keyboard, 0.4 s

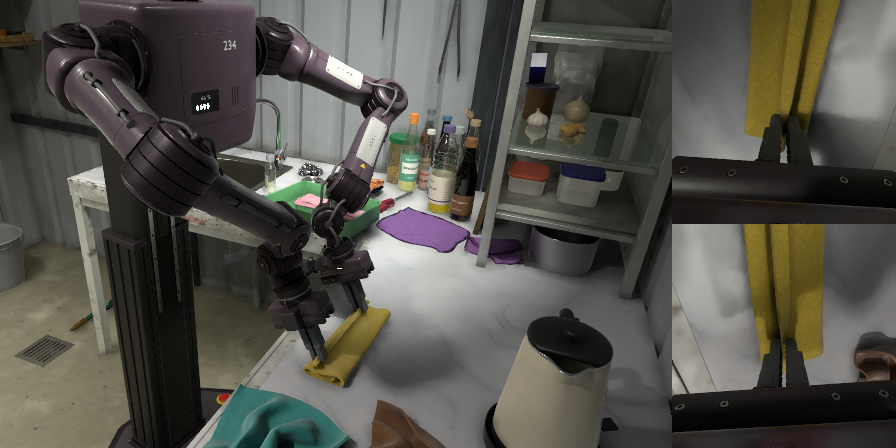R -2 640 797, 38 91 -17, 83 -42 -37, 4. L 84 641 964, 39 91 -17, -83 42 37, 6. Camera 676, 2 42 91, 100 -5 0

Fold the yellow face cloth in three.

R> z16 L> w1 z14
